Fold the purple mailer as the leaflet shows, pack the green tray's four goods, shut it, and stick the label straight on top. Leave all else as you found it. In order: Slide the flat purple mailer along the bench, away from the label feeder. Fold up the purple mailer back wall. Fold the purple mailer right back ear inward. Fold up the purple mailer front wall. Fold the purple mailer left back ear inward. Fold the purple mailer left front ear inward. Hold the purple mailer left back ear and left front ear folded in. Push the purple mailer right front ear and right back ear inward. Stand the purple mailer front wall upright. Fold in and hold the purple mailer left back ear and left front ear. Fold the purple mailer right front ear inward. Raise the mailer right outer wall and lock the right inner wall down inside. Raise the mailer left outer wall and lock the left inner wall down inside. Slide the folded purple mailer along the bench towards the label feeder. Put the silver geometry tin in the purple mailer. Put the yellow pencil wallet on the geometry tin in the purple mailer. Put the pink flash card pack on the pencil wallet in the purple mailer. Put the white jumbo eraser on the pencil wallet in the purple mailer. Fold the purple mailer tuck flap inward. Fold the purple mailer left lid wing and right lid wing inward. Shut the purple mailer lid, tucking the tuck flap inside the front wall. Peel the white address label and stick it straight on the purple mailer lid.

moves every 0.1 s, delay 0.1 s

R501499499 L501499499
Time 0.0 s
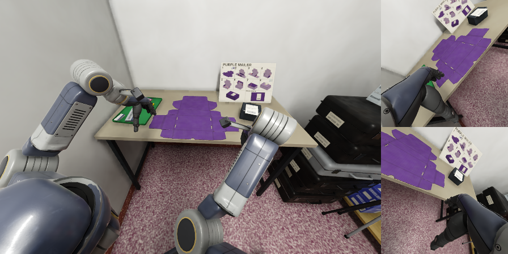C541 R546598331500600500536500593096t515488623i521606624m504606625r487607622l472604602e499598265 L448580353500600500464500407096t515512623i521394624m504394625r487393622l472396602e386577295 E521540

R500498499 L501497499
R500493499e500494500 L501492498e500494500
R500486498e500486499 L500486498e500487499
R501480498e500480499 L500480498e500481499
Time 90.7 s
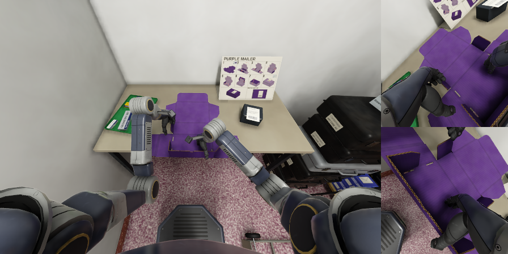C552 R511656331511595469470533590096t516491622i521605624m504605626r487607622l471605602e568624274 L466633355512598483472487405070t515496625i521411625m504411625r488410621l472409608e452624278 E500552

Rm500510499 L499502513492491485500
Rm500511499 L500502513492491485500
L500502513492491485500
L499502513492492485500
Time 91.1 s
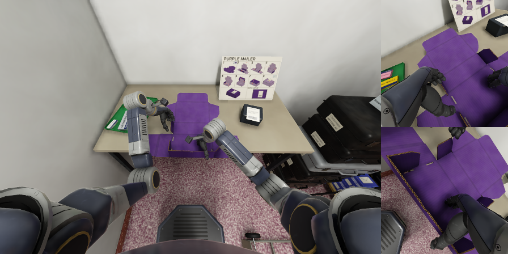C552 R511656331511594469470533590096t516490623i521605624m504605626r487607622l471605602e568624274 L466634360536589474481479404070t515496625i521411625m504411625r488410621l472409608e453621284 E500552

Rm499511499 L499503513492492485500
L500503512492491485500
Rm499512499 L500503511492491485500
Rt500502500 L500503512492492485500
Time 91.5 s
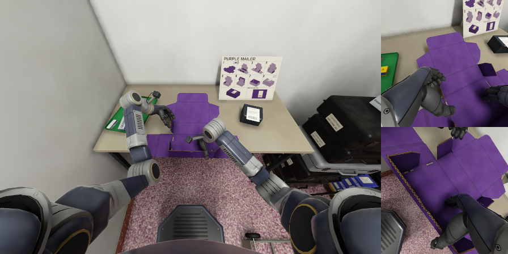C552 R511656331511594469470533590096t516490623i521605624m504605625r487607622l471605602e568624274 L467634365559575470488471405070t515496625i521411625m504411625r488410621l472409608e452618288 E500552

Rt500502500m500512498 L500503512492492485500
Rt500502500 L500503512492491485500
Rt500502501m500513498 L500504512492491485500
L501503511492491485500
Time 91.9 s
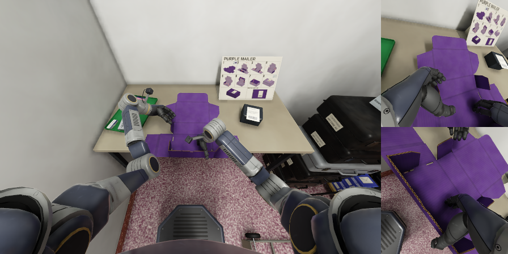C552 R511656331511594469470533590096t515491623i521605624m504605625r487607622l471605602e568624274 L468635370578555470492462408070t515496625i521411625m504411625r488410621l472409608e451615292 E500552

L500502508494494489500
Rm500513499
hold
Rt501502500
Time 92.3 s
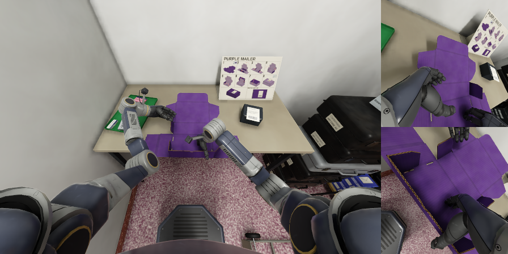C552 R511656331511594469471533590096t515490623i521605624m504606625r487607622l471605602e568624274 L468635373586542472493456410070t515496625i521411625m504411625r488410621l472409608e451614293 E500552

Rm500514499
hold
Rt501502501 L500501501
L500502502
hold
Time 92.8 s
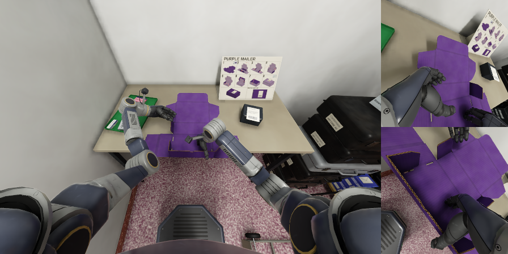C552 R511656331511594469471533590096t516490623i521605624m504606625r487607622l471605602e568624274 L468635373586542472493456410070t515496625i521411625m504411625r488410621l472409608e451614293 E500552

Rm499515498
Rt500502500
hold
hold
hold
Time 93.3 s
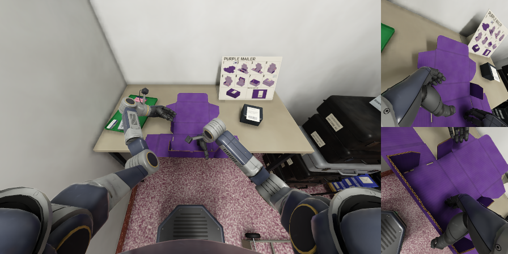C552 R511656331511594469471533590096t516491623i521605624m504606625r487607622l471605602e568624274 L468635374586542472493457410070t515496625i521411625m504411625r488410621l472409608e451614293 E500552

hold
Rm500516498
hold
Rm500516497
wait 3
Rm500517497 L505502500497499500500
L509503499495499501500
L508504496496500501500
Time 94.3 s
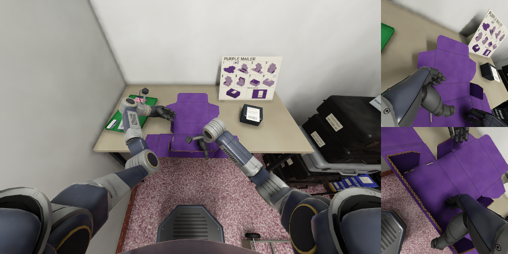C552 R511656331511594469471533590096t516491623i521605624m504606625r487607622l471605602e568624274 L470636373586542472493454411070t515496625i521411625m504411625r488410621l472409608e451614293 E500552

L503504494
L501505493
L501504492
L502502490503500499500
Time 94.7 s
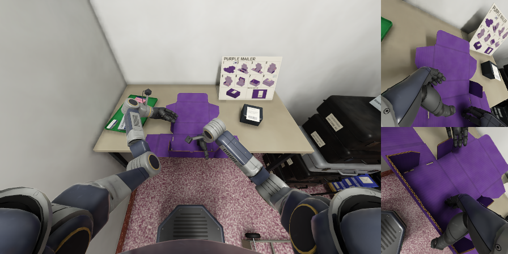C552 R511656331511594469471533590096t516491623i521605624m504606625r487607622l471605602e568624274 L471637371586542471494452413070t515496625i521411625m504411625r488410621l472409608e452616291 E500552

L502500487506500499500
L502499484509500497500
Rt499501501m500518497 L501499482511499495500r499501500
L499500479512498493500r499502501e506516471
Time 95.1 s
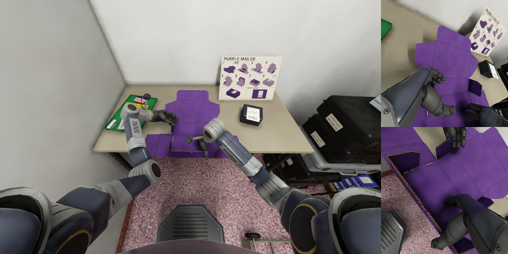C552 R511656331511594469471533590096t516491623i521605624m504606625r487607622l471605602e568624274 L472637365588542476493462408070t515496625i521411625m504411625r488409621l473408608e454622281 E500552

L497501478513498491500
Rt500503500 L497504478513498490500r498502501
L497506479512499490500r498502500
L497505487507499494500l499501500
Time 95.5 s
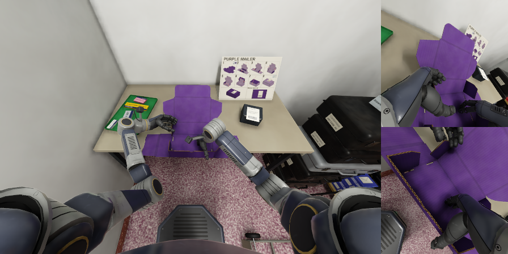C552 R511656331511594469471533590096t515491623i521605624m504607625r487607622l471605602e568624274 L471636356593535487493484402070t515496625i521411625m504411625r489409622l473408608e455628268 E500552

Rm500517496
Lr497502500
L501504501498501499500l498499500
Ll498498500
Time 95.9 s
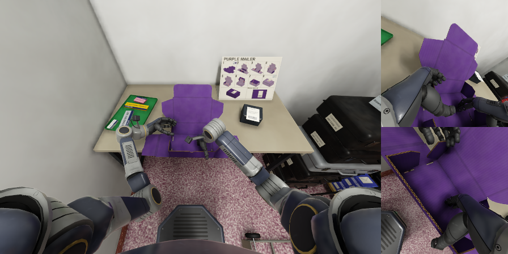C552 R511656331511594469471533590096t516491623i521605624m504607625r487607622l471605602e568624274 L470636354594532489493489401070t515496625i521411625m504411625r488410622l473408608e455629266 E500552

Lr497501500l499500500
Ll499503501
hold
L500504500
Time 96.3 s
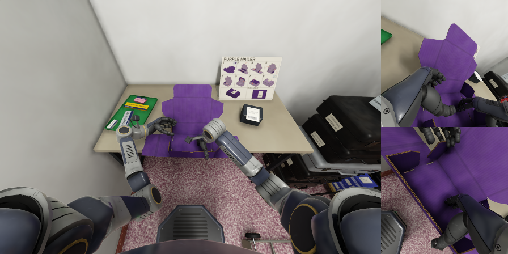C552 R511656331511594469471533590096t516491623i521605624m504607625r487607622l471605602e568624274 L471636354594532489492489401070t515496625i521411625m504411625r488411622l472410609e455629267 E500552

Ll499499500
Rm500516497 Lr497500500
Ll500498499
Lr497499500
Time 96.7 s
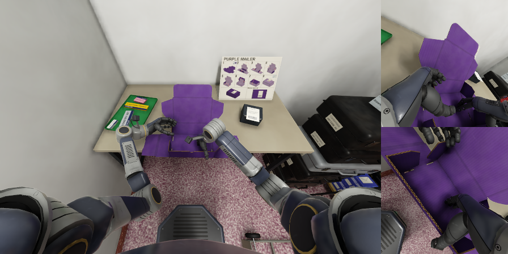C552 R511656331511594469471533590096t516491623i521605624m504607625r487607622l471605602e568624274 L470636354594532489492489401070t515496625i521411625m504411625r488411622l472409609e455629266 E500552

hold
hold
L501507492504500496500l499498499
L501510484509500491500l499497499
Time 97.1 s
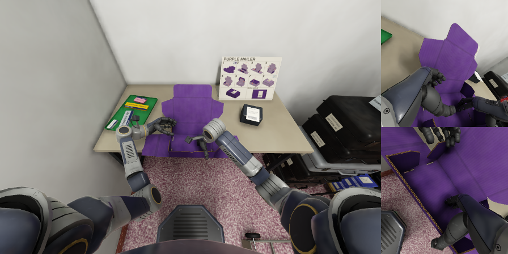C552 R511656331511594469471533590096t516491623i521605624m504607625r487607622l471605602e568624274 L471636353595530490492493401070t515496625i521411625m504411625r487410622l473410609e454630264 E500552

L499512480511500489500
L498513481512500490500
L498514487512500493500
L498513494511500496500
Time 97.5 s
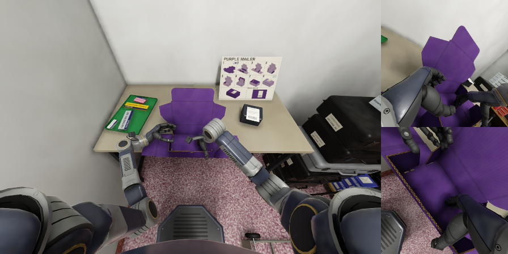C552 R511656331511594469471533590096t516491623i521605624m504607625r487607622l471605602e568624274 L470639345598519495492514401070t515496625i521411625m504411625r487409622l472407608e452632255 E500552

Rm500515498 L500513497511500498500
L500513497510500498500
Rm501515498 L500515499505501498500r497502500
L500516501r497503500l499500500
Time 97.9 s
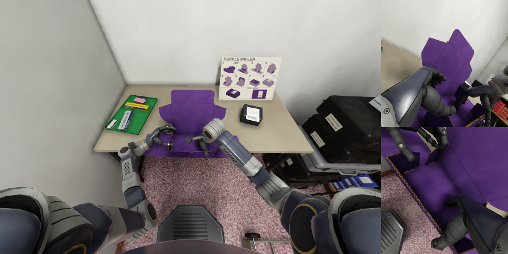C552 R511656331511594469471533590096t516491623i521605624m504607625r487607622l471605602e568624274 L470642344599517498493531405068t518494625i521411625m504411625r488408622l473408608e452632255 E500552

L501515501r497504500
Lt494503499
Rt500498501 Lt492505499r495505500
Rt500496501m501514498 Lt490506499l496500500
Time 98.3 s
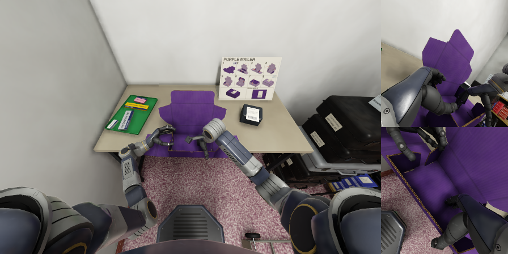C552 R511656331511594469471533590096t515491623i521605624m504608625r487607622l471605602e568624275 L470643344599517498493532405066t521491625i521411625m504411625r490408621l475408608e452632256 E500552

Rt500497500 L501513501t489507498r494505500
Rm500513498 L501514501t488508498r494505500l495500500
Rt500503501 Lt488510498r494505500l495498499
Rt500503501m500512498 Lt486511498r494505500l495498499
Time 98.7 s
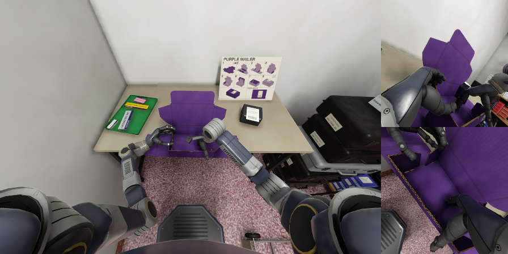C552 R511656331511594469471533590096t515486622i521605624m504608625r487607622l471605602e568624275 L470643345599517498493532405065t520491625i521411625m504411625r489410622l474410609e452632256 E500552

Rt500503501 Lt485512498r493505500l494497499
Rm501512498 Lt485512497r493504500
Rt500503501m501511498 Lt484512497
Lt484512496l495496498
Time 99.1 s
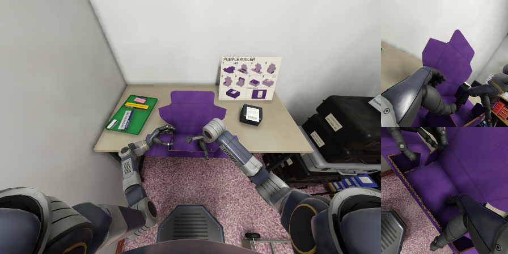C552 R511656331511594469471533590096t515487623i521605624m504608625r487607622l471605602e568624275 L470642345599517498493532405066t518492625i521411625m504411625r488410622l473410609e452632256 E500552

Lt484513496
R502511499495496500500m500510498 L501517500t484514496l495496498
R504507500497491500500t500503501 Lt484515496l496495498
R505502501499489500500 L502517499t494505499i500502500m500501500r498501500l499498499
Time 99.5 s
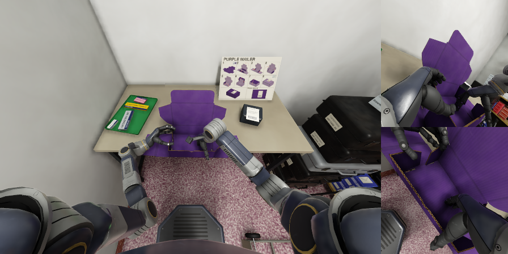C552 R512656331513595470466533588096t516488623i521605624m503609625r487607622l471605602e568624274 L470642345599517498493531405068t517494625i521411625m504411625r488410622l472409609e452632256 E500552

R506498502501488501500i500498501m501506499l500499500 L502516499t497497500i500504500m500502500r499500500
R510494501505490504500t498505501i500494502m500494501r501492500l501494503 Lt498491500i500507500m500503500r499501500l499499500
R515491498510494507500t499512503i500490503m500487502 L501512498t497493499i500505500
R517489496513497509500t499522504i499486503m500485502r500496499l500498502e500514454 Lt496497499i500501500m500501500
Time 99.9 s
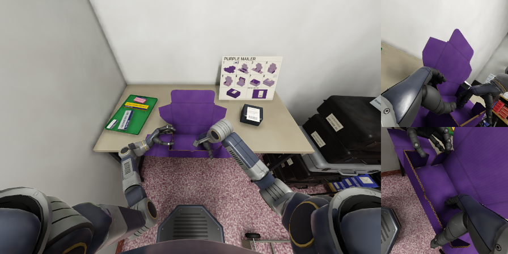C552 R516653330511597480453522585095t515494625i521599626m504608625r488600622l472600604e571627265 L470643344599517497492531405056t520486625i521417625m505413625r492407621l476408608e452632255 E500552

R517489495514497509500t500532502i499482501m500486501r500498500l500498501 L502512500t495502500i500497500m499500500
R515492496513498508500t500495498i500505498m500498500l500501500 L502513501t495506500i500496500m499499500
R511495498512498508500t499484497i501511498m500502499r500497500l500498501e446514450 L501514501t495507500
R510495500512498507500t499495499i500504499m500498499r500496500l499498501e420509458 L501514500t494507500i500497500
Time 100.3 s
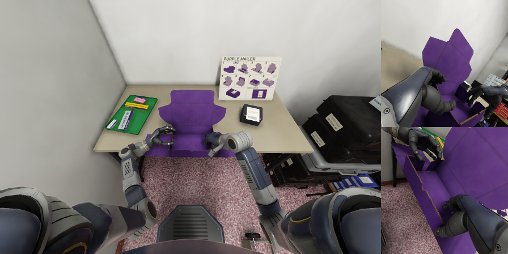C552 R522650330498600501449498586080t515503626i521596626m504600626r488598622l473598606e557633243 L469643344599517498492532406058t521486625i521414625m505412625r492407621l476407608e452632256 E500552

R512495501513499507500t500518500i500490501m500492500e407498469 L501515500t494508500m499499500
R513497499514498508500t500499499i500499499m500495500r500495500l500496502e422489479
R514499497515498508500t500493498i500502499m500495500l500498501e447487486
R514500498514498508500t500492498i500502499m500496500r500496500l500498501e467490492
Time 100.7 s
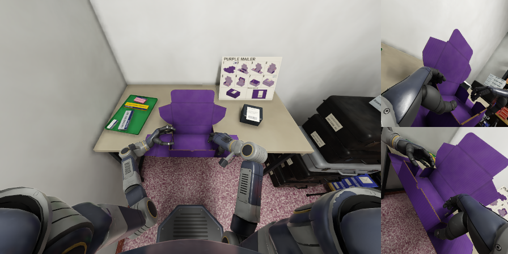C552 R527647330485596522449474582073t515505625i521593626m504593625r488592622l472593608e525630232 L470643344599517498493532406061t523487625i521412625m505411625r493406621l476407608e452632256 E500552

R510501508512497506500i500498499 Lt492507499
R505503519508497504500i500497500
R502504516504498502500t500504500i500499500m500498500 Li500499500
R500502507501499501500t500500501i500499500m500499500 L502515499
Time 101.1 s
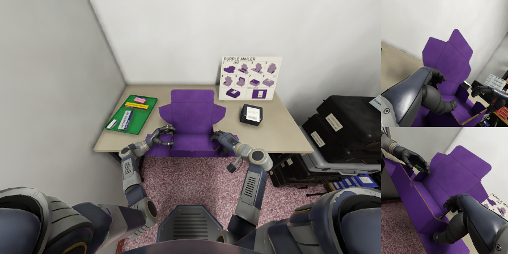C552 R530647335478591534448460575070t515505624i521590626m504589625r488590622l472592608e526631233 L470643344599517498493532406061t523488625i521412625m505411625r493406621l476407608e452632256 E500552

Rt500499500
Rm500501500 L501515499
R500501501 Lt492508500
hold
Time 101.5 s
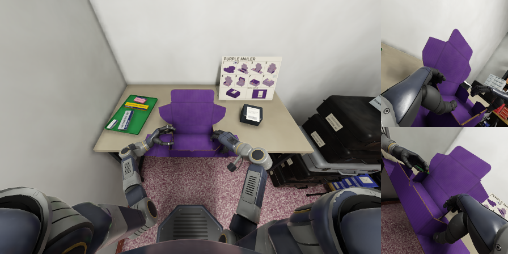C552 R530647335477591534448459575070t515504624i521590625m504589625r488590622l472592608e527631234 L470643344599517498493532406062t523488625i521411625m505411625r493406621l476407608e452632256 E500552

R500501502
R501502503
hold
hold
hold
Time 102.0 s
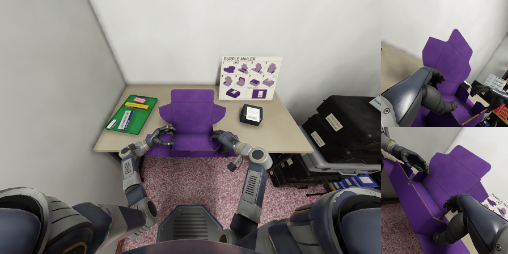C552 R530648335477591534448459575071t515504624i521590625m504589625r488590622l472592608e527631234 L470643344599517498493533406062t523488625i521411625m505411625r493406621l476407608e452632256 E500552

L501516498t492500499i500505500m499505500r495508500l496505502
L501516497t492495499i500508500m499506500
L501516496t492494499i500508500
Lt492501500i500503500
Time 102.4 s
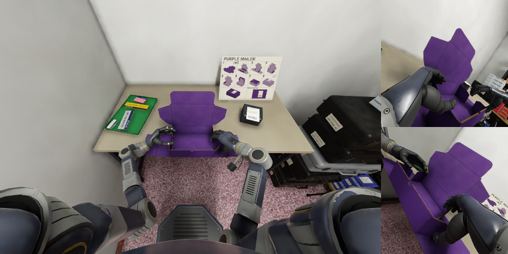C552 R530648336477591534448459575071t515504624i521590625m504589625r488590622l472592608e527631234 L469644343599517498493533406048t523480624i521418625m505415625r493410621l476409608e452632255 E500552

Lt492506500i500499500m499501500
Lt492509500i500497500m499500500
Lt492510500m499499500
R497501504500499500500 Lt492510500i500498500
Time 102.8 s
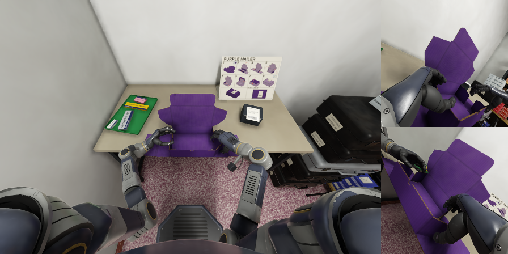C552 R530648336477591534448459575071t515504624i521590625m504589625r488590622l472592608e527631234 L469644343599517498493532406049t524480624i521417625m505416625r493411621l476410609e452632255 E500552

R492500511501498501500 L502516500t492510500
R486500516501497501500 Li500499500
R482501515501497501500 Lt491510500m499499500
R480501512501498501500t500501500
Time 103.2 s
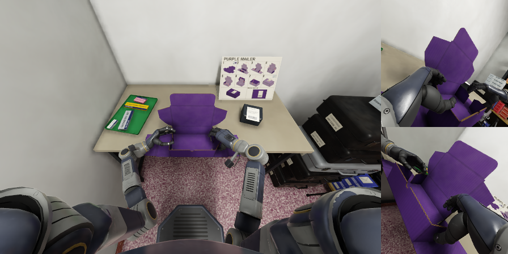C552 R524647340475591534446458573072t515503624i521590625m504589625r488590622l472592608e535633236 L469644343599517498493532406050t524480624i521416625m505415625r493411621l476410609e451632255 E500552

R478500508502499502500 Lt491511500
R477500503503500502500 Li500499500
R476500497503500502500t500503501e474494491
R481500495t501504501e474493492
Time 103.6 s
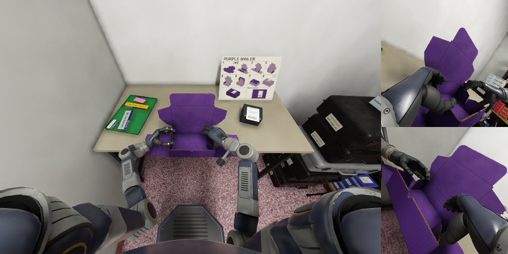C552 R515647341472589537446454571072t513502624i521590625m504589625r488590622l472592608e531632234 L469644343599517498493532406051t524481624i521415625m505415625r493410621l476410609e451632255 E500552

R489501498
Rt503502500
Rt503501500
Rt503500500
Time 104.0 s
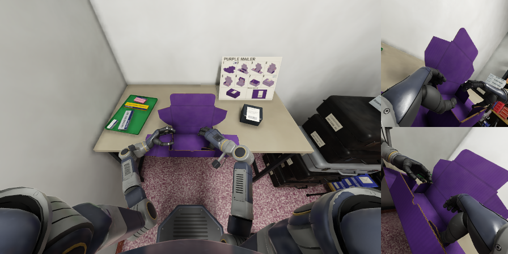C552 R513647340472589537446453570068t514506625i521590625m504589625r488590622l472592608e528631233 L469644343599517498493532406052t525482624i521415625m505415625r493410621l476410609e452632255 E500552

hold
Rt502499500
R501501502t502498500
R516500505502500502500
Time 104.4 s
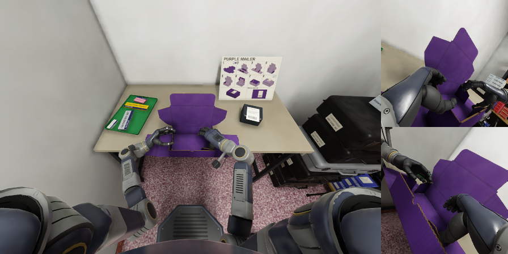C552 R513647340472589537446454570068t516506625i521590625m504589625r488590622l472592608e528631233 L469644343599517498493532406053t525482624i521415625m505415625r493410621l476410609e452632255 E500552

R535499508504501503500
R547500502505503504500t500498500
R548503491507505505500t499499500e479495503
R544506481509506506500
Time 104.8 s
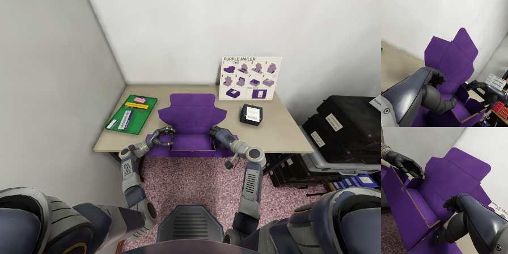C552 R530647340468583545452445568070t516504625i521590625m504589625r488590622l472592608e527631235 L469644343599517498493532406053t525482624i521415625m505415625r493410621l476410609e451632255 E500552

R541509476509507505500t499500500
R539511473508507505500
R539512472508506505500
R539512472508506505500
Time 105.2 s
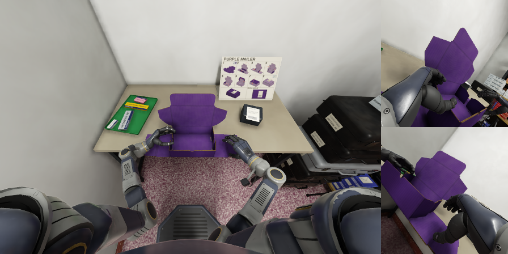C552 R548650328467573560464432564070t516504625i521590625m504589625r488590622l472592608e518628237 L469644343599517498493532406053t525482624i521415625m505415625r493410621l476410609e452632255 E500552

R539512472508506505500
R533520474506505504500e507504512
R525530477504503502500
R516539480
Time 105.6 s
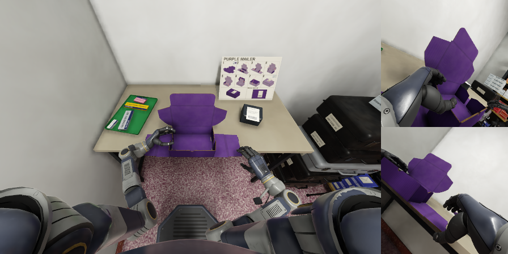C552 R562658317468564570473423558070t516504625i521590625m504589625r488590622l472592608e521629241 L469644343599517498493532406053t525482624i521415625m505415625r493410621l476410609e452632255 E500552

R510544484500500500500e517505498
R505547494
R500547505499500500500
R493534521
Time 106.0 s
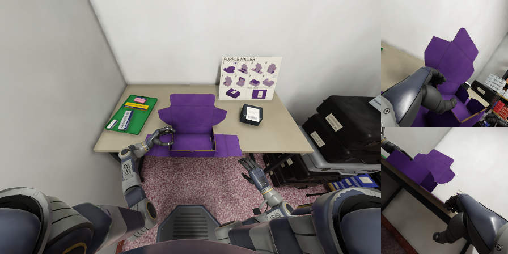C552 R565678313468563571473423558070t516504625i521590625m504589625r488590622l472592608e529632241 L469644343599517498493532406053t525482624i521415625m505415625r493410621l476410609e451632255 E500552

R487516536
R488505530
hold
hold
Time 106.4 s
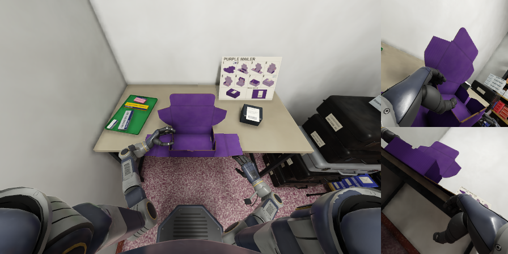C552 R561682323468564570473423558070t516504625i521590625m504589625r488590622l472592608e533633239 L469644343599517498493532406053t525482624i521415625m505415625r493410621l476410609e451632255 E500552

R499500502
R500499502
R504487503499498500500
R510471505498495499500
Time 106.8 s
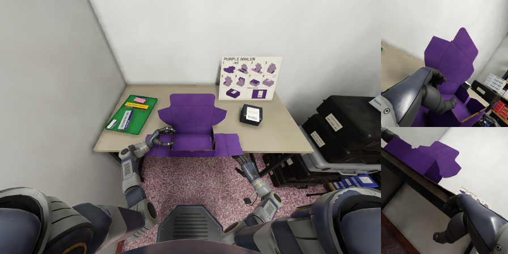C552 R562679324467564569473423558070t516504625i521590625m504589625r488589622l472592608e532633239 L469644343599517498493532406053t525482624i521415625m505415625r493410621l476410609e451632255 E500552

R510461506498493499500
R507458508498492499500
R500458509496492498500r499506500
R494459509495492497500
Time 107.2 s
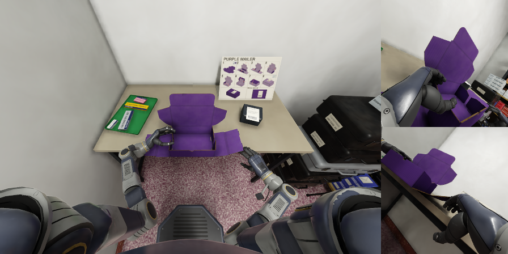C552 R564662325462568563464427558070t516504625i521589626m504589625r488590622l472592608e535633239 L469644343599517498493532406053t526483624i521415625m505415625r493410621l476410609e451632255 E500552

R487461508493493496500
R482462507491493494500r500499500
R477464507490493492500r500499500
R473467508489492491500
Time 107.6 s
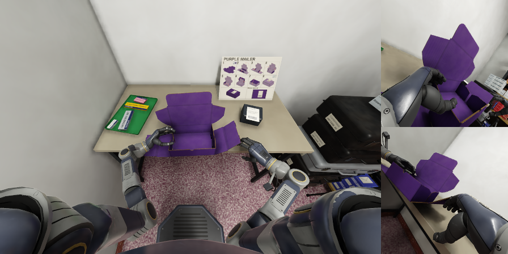C552 R557645327462578549451438562070t516504625i521589626m504589625r488590622l472592608e537633238 L469644343599517498493532406053t526483624i521415625m505415625r493410621l476410609e451632255 E500552

R468471508488492491500
R464476508488492490500
R462482509490491491500
R461488511492489493500
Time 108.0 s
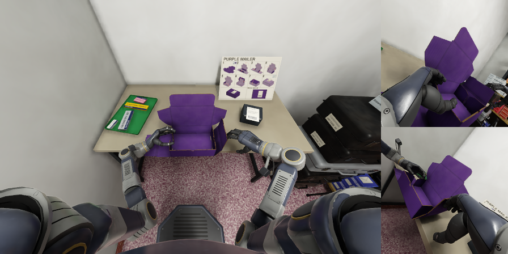C552 R543635330470590531436457563070t516504625i521588626m504589625r488590622l472592608e546634240 L469644343599517498493532406053t526483624i521415625m505415625r493410621l475410609e451632255 E500552

R464495513494487493500i501502500e536498518
R469501514494485493500
R475506515495485493500
R478509516495484493500t499501500i500502500m500499500r500499500l500499500
